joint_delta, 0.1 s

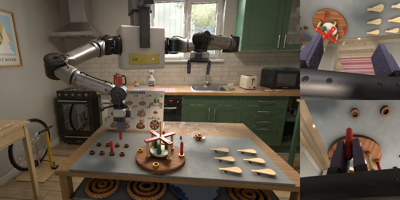R joints 65 49 -101 112 62 -70 0, 412 -227 1031, 0 0 -100, -94 34 0, 13. L joints 88 55 -85 130 89 -87 30, 406 203 1287, 5 -10 -99, 70 71 -3, 90. Torso joints 590. Base. Camera 1216 -350 1360, -92 31 -23, 33 95 -1

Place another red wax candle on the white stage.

R489406512449497479535494 L500500500500499501500500 B500500500
